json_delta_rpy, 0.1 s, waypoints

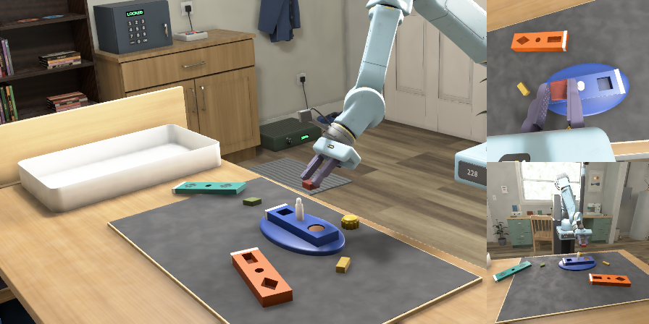R 696 -60 945, 80 -4 -60, -5 -100 0, 26. Camera 1510 968 1437, -51 -80 -33, -82 56 -8

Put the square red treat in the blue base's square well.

{"arm": {"position": {"x": 6.5, "y": -68.0, "z": -21.7}, "rotation": {"roll": -0.3, "pitch": 0.2, "yaw": 0.4}, "grip": 0.33}}
